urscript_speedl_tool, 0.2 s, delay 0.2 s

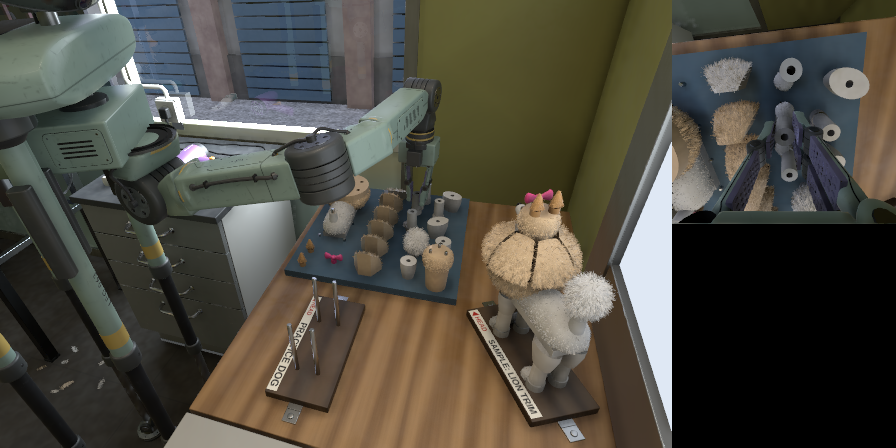R 163 551 890, 0 100 0, 91 0 -41, 21. Base. Camera 631, -4 57 82, 100 7 0

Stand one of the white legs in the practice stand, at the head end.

speedl(in_tool([-0.039, -0.006, -0.093, -0.01, 0.01, -0.18]), a=5)
rq_move(216)
set_base([0.000, 0.000, 0.00])
